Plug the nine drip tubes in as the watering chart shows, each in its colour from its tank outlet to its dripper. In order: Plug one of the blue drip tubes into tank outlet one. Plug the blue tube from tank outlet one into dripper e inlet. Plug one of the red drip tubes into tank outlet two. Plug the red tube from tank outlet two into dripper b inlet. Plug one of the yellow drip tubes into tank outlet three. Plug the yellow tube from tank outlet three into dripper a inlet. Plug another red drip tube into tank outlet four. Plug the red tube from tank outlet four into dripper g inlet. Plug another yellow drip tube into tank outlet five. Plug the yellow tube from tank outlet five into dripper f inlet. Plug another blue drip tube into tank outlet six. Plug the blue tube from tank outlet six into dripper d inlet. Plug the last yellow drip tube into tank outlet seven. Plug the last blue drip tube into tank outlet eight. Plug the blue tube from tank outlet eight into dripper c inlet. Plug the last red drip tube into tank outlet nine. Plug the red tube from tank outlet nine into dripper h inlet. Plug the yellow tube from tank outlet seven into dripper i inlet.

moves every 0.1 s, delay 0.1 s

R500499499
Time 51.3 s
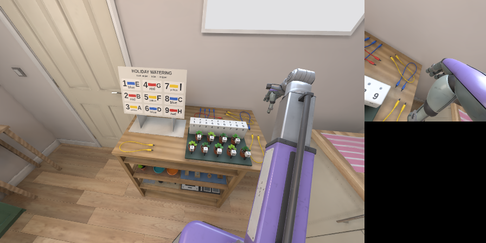C542 R620602396500600500532500595093t515490622i521603619m504605623r487605619l472601598e604562348 E518543

Rm500499500
Ri498500500m500485501r500493502l500498501
Ri496500500m500461494r500464501l501481507
Ri495500500m501443477r501442485l504457503
Rm502450466r503440464l509440482
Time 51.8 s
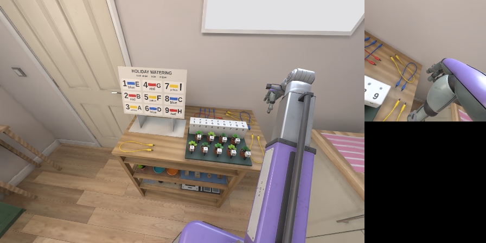C542 R620602396500600500532500595085t515490622i518603619m504577621r487582623l472590604e604562349 E518543

Rm502471471r504463462l509453467
Rm501490484r503485473l507476471
Rm501497494r501496488l502495487
Rr500499495l501499498
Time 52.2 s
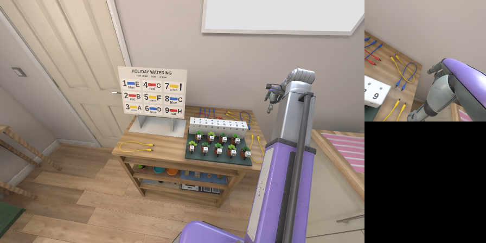C542 R620602396500600500532500595065t515490622i516603619m506537588r491532581l481534574e604562349 E518543

R500497499l501499498
R500490499r500499498e500491500
R500482499l501499498e500483500
R501474499l501500498e500475500
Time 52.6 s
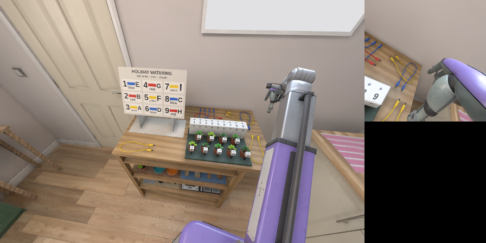C542 R620601396500600500532500595065t515490622i516603619m507536587r491531579l481532572e604561349 E518543

R501474499r500500499e501475500
R500475498e500476500
R500475498e500476499
R500476499e500477500
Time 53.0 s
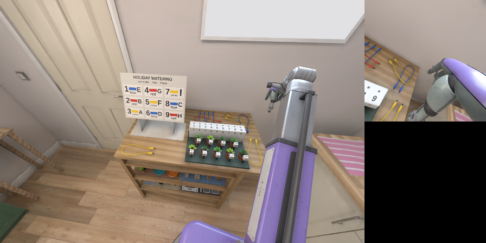C542 R620600396500600500532500595065t515490622i516603619m507536587r491531578l481532570e604562349 E518543

R500476499e500477500
R500480499e499480500
R500488499e500488500
hold
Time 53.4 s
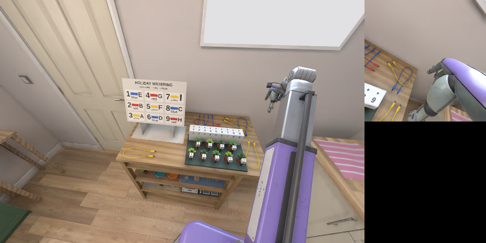C542 R620601396500600500532500595065t515490622i516603619m507536587r491531578l481532570e604562349 E518543

hold
hold
hold
hold
R495496503501496498500t500502500i500498501
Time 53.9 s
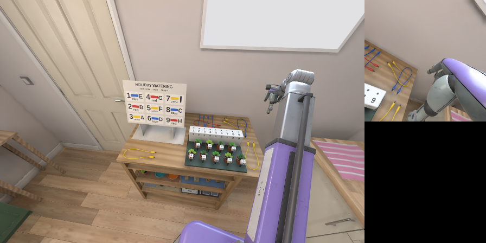C542 R620602396500600500532500595065t515490622i516603619m507536587r491531578l481532570e604563348 E518543

R489494508502491496500t500506500i499495501
R482493512504486494500t500509500i499493502
R480493514505483493500t500510500i500491502
R478492515505482493500t500509499i500492502
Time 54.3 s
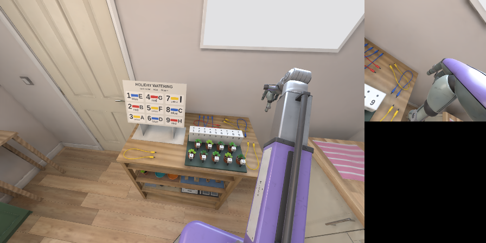C542 R615600400506600504518495598054t515497622i515597620m507536587r491531578l481532570e600562350 E518543

R478491516505482493500t500510492i500492497
R477491516505482493500t500511487i500491491
R478492516505482492500t500509488i500490486
R478492515504482492500t501509491i501490487
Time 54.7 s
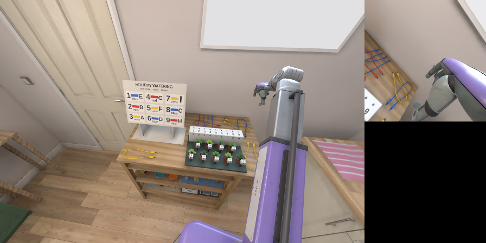C542 R606597407514598512493489599034t515511612i515585616m507536587r491531578l481532570e595561353 E518543

R478492515504482493500t502509494i502490492
R478492515505482493500t502510496i502490497
R479492515505482493500t501510498i501491499
R483493513504485494500t500504499
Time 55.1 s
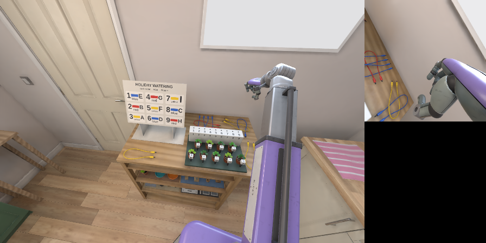C542 R598595414521595522467485593017t517523605i517572606m507536587r491531578l481532570e592560357 E518543

R487495509503488496500t500502499i501495499
R493497504502493498500
R498498501t500502500i500498500
Rt500503500
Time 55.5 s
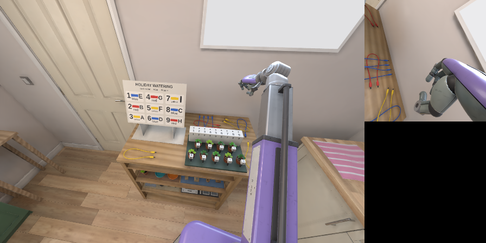C542 R593593418522593528454484587010t517526604i518567605m507536587r491531578l481532570e591560359 E518543

Rt500501499i500498499m500500499
Rt500505498i501493497m500499496r500499497l501499498
Rt500501500i500501500m499500500r500501500l501500500
Ri499502501m500500501r500500501
